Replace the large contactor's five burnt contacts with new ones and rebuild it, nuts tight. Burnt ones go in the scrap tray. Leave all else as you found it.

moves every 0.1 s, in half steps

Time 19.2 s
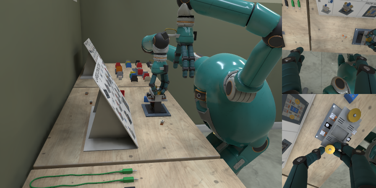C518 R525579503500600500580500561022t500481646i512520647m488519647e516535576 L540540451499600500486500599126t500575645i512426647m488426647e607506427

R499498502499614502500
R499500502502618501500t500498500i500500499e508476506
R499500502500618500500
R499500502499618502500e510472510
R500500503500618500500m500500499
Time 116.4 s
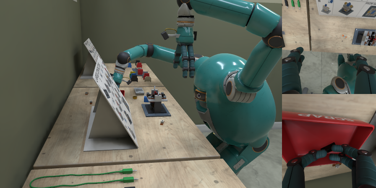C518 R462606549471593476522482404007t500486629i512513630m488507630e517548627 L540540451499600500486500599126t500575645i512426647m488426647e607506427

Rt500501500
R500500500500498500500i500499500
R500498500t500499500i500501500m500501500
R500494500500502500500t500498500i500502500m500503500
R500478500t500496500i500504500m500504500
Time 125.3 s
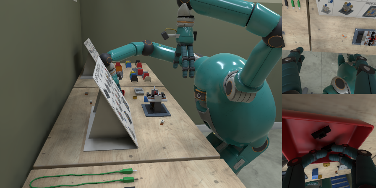C518 R475605554531593521477485596006t500487630i512514631m488506630e512541592 L540540451499600500486500599126t500575645i512426647m488426647e607506427

hold
R500500500
Rt500502499i500497499
R500500500500498500500t500501500i500499500
Rt500499500i500501500m500501500
R500498500t500497500i500502500m500503500
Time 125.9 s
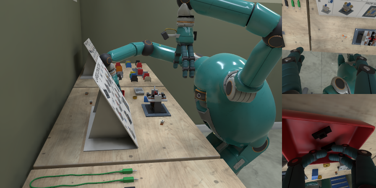C518 R475605554530593522477485596006t500486630i512514631m488506630e512541592 L540540451499600500486500599126t500575645i512426647m488426647e607506427

R500494500500502500500t500496500i500504500m500504500
R500480500t500496500i500504500m500509501e505484496
R500464500500500500500i500502500m500508501
R508452499499490502500
R521444499496482502500
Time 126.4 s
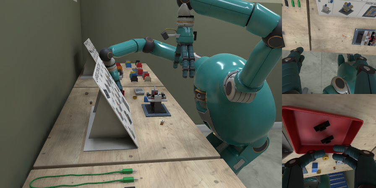C518 R476597554529593522473486595017t500482630i512517631m488516631e513537592 L540540451499600500486500599126t500575645i512426647m488426647e607506427

R542436497496472502500m500502500
R561430496496466502500
R572432494498462503500
R577436488498460503500e529442527
R581444479497460500500e529448515
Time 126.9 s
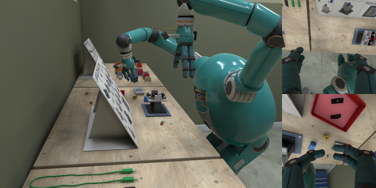C518 R494579552517595527443487581018t500482630i512517631m488517631e519522601 L540540451499600500486500599126t500575645i512426647m488426647e607506427

R585456467498460499500
R585476454500460500500
R582488442502460501500
R575496431503462500500
R566498422503460500500
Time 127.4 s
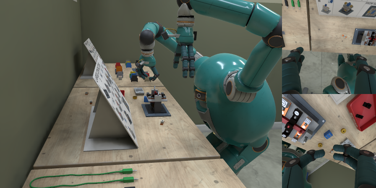C518 R515574537505594533417486555018t500482630i512517631m488517631e524515594 L540540451499600500486500599126t500575645i512426647m488426647e607506427

R554500413504460498500e515492411
R543502410504462498500e520498404
R532506421504468498500e518506416
R522514441504474498500
R511520466
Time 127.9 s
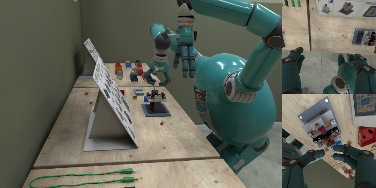C518 R525576517496593537405485527018t500482630i512517631m488517631e528515572 L540540451499600500486500599126t500575645i512426647m488426647e607506427

R504524488500496500500
hold
R499504502
hold
hold
hold
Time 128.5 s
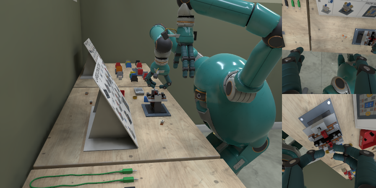C518 R525579517496593537405485526018t500482630i512517631m488517631e528517570 L540540451499600500486500599126t500575645i512426647m488426647e607506427

R499514502
R499530502
R499534502
R500530500500502500500
R500522500
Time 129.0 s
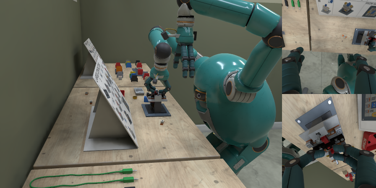C518 R525586517496593537405485527018t500482630i512517631m488517631e526519570 L540540451499600500486500599126t500575645i512426647m488426647e607506427

R500514500
R500508500
hold
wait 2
Rt500506500i500494500m500495500
hold
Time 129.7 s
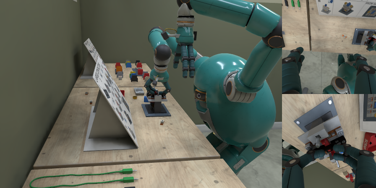C518 R524587517496593537405485527016t500483630i512517631m488516631e525520569 L540540451499600500486500599126t500575645i512426647m488426647e607506427

Rm500495500
Rt500501500i500499500m500495500
Rt500498499i500499499m500495500
Rm500495500
Rm500495499
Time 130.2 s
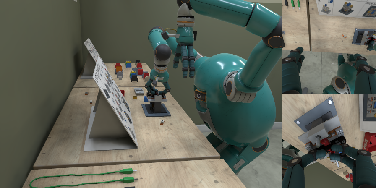C518 R524587517496593537405485527009t500485630i512513631m488509631e525520569 L540540451499600500486500599126t500575645i512426647m488426647e607506427

Rt500501499i500498499m500499499
Rt500504499i500497499m500499499
Rm500500499
Ri500497498m500499499
Rt500503499i500496498
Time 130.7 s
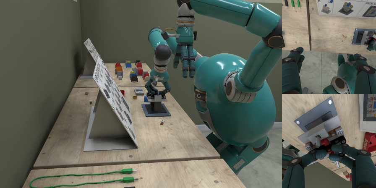C518 R525587517496593537405485527006t500486629i512513631m488507630e525520569 L540540451499600500486500599126t500575645i512426647m488426647e607506427

R498498499i500495498
R498492499
R500486500t500503498m500499500
R500482500
R500478500
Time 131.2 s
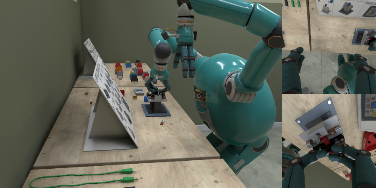C518 R524585517496593537405485527006t500486629i512513631m488506629e526519570 L540540451499600500486500599126t500575645i512426647m488426647e607506427

R500472500
R500474500
hold
hold
hold
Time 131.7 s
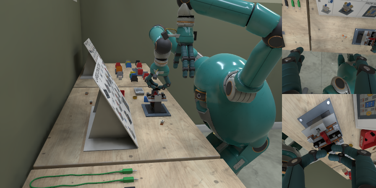C518 R524580517496593537405485527006t500486629i512513631m488505629e527518570 L540540451499600500486500599126t500575645i512426647m488426647e607506427

R484482511497514500500e501488516
R465466523494532501500e499484532
R443466539494550501500e491492546
R426480552494562501500e483504552
R415486556496568502500e481508551
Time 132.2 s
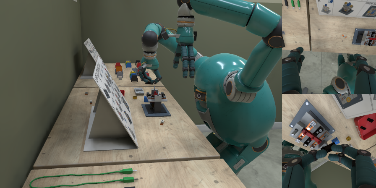C518 R513574525507594532420486558006t500486629i512513631m488505629e525516579 L540540451499600500486500599126t500575645i512426647m488426647e607506427

R417492557500568500500e481514541
R418496556502568497500e483520530
R418504556505566496500e483526520
R418516556507556498500e480532510
R421528555507542498500e479538504
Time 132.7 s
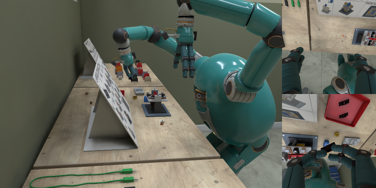C518 R491574540527593523467486593006t500486629i512513631m488505629e520522586 L540540451499600500486500599126t500575645i512426647m488426647e607506427

R426546552504524498500
R429560547
R436568542
R448566536
R463554525
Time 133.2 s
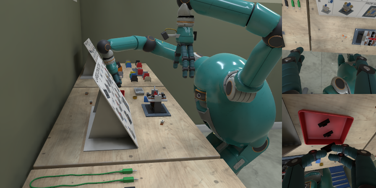C518 R473590552531593522477485596006t500486629i512513631m488505629e514536586 L540540451499600500486500599126t500575645i512426647m488426647e607506427

R479540514
R491522506
hold
hold
hold
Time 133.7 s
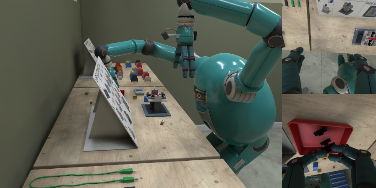C518 R470595554530593522477484596006t500486629i512513631m488505629e513539586 L540540451499600500486500599126t500575645i512426647m488426647e607506427

R500512500
R500526500
R500534500
R500532500499498502500e498504503
R500532500
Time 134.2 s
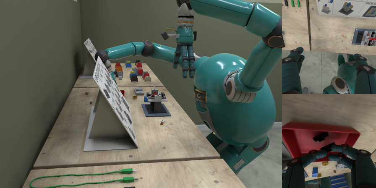C518 R470602554529593522476485596006t500486629i512513631m488505629e512541587 L540540451499600500485500599126t500575645i512426647m488426647e607506427

R500528500
R500520500
hold
hold
hold
R500500500501498498500t500502499i500497498
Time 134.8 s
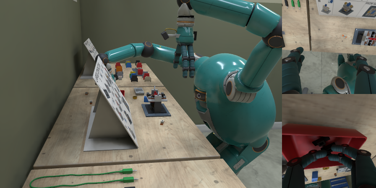C518 R470605554529593522476485596006t500486629i512513631m488505629e512543587 L540540451499600500486500599126t500575645i512426647m488426647e607506427

Rt500500501i500499500
R500498500t500498500i500502500m500502500
R499494502t500497500i500503500m500503500
R499478502499502502500t500496499i500505500m500505500
R500462500497496500500t500498500i500502500m500508501
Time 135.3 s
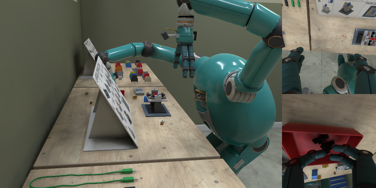C518 R470602554529593522476485596012t500483629i512516631m488509629e512542587 L540540451499600500486500599126t500575645i512426647m488426647e607506427

R511448498485468496500m500507501
R524442498472438491500i500499499
R540440500463418489500m500503501e513450565
R550442500460406490500
R557444498459400491500
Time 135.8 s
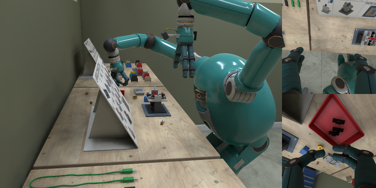C518 R479587554524596513420512559015t500483630i512516631m488515631e515531600 L540540451499600500486500599126t500575645i512426647m488426647e607506427

R560446498460400493500
R561450496462400497500e518480562
R562456492463398499500e519484554
R566462485465398503500
R569468479466398505500
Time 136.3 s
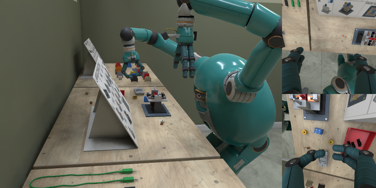C518 R497575551516599499408515465016t500483630i512516631m488515631e520527617 L540540451499600500486500599126t500575645i512426647m488426647e607506427

R568476474470398507500
R568486466472398511500e504504521
R567494461471398515500e503502512
R567498458472396517500
R562504454476396519500
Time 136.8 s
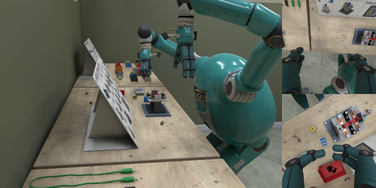C518 R515572540509599486477488403016t500483630i512516631m488515631e521529622 L540540451499600500486500599126t500575645i512426647m488426647e607506427

R556504449476398522500
R552506444476398525500e486516479
R550508440478398529500e486512469
R546510437480400533500e483516460
R538512436482402534500e481520458
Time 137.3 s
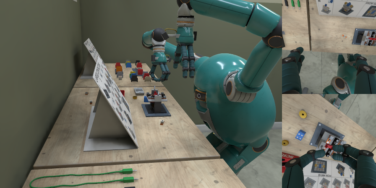C518 R528574524502596472569478431016t500483630i512516631m488515631e517533614 L540540451499600500486500599126t500575645i512426647m488426647e607506427

R533516440483406535500e483522457
R530522447487416533500e485522461
R519526469491448521500
R508524489496480509500
R501516498499496502500
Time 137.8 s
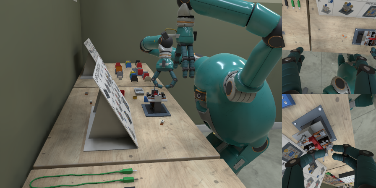C518 R533580515499594465596492474016t500483630i512516631m488515631e513539606 L540540451499600500486500599126t500575645i512426647m488426647e607506427

hold
hold
hold
hold
R498514503
R496528505
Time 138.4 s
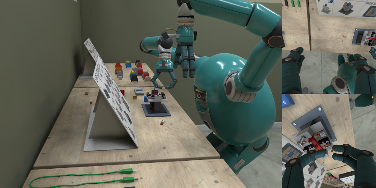C518 R533581515499594465596491474016t500483630i512516631m488515631e513540607 L540540451499600500486500599126t500575645i512426647m488426647e607506427

R498532503
R498528503
R499522502
R500514500
hold
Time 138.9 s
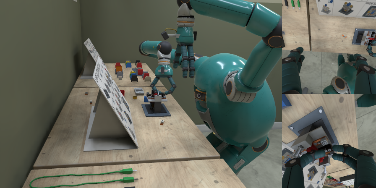C518 R532588516499594465596491474016t500483630i512516631m488515631e512544608 L540540451499600500486500599126t500575645i512426647m488426647e607506427

R500502500
hold
hold
Rt500506500i500495500m500495500
hold
